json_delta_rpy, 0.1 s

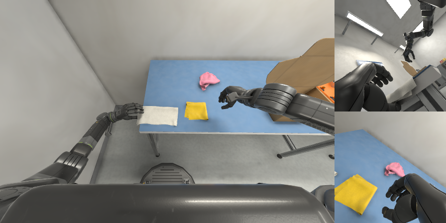R 406 -265 951, 10 10 -99, 100 0 10, 21, tips 15 29 124, 21 65 125, 4 64 125, -13 65 122, -27 67 109. L 436 159 808, 19 -92 -35, 1 36 -93, 50, tips 15 -14 124, 21 -79 125, 4 -80 126, -13 -80 122, -27 -82 110. Base. Head 0 54. Camera 82 -1 1374, 55 0 -83, 0 -100 0

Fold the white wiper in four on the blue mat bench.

{"right": {"grip": 0.22}, "left": {"position": {"x": -0.1, "y": 0.6, "z": 3.6}}}
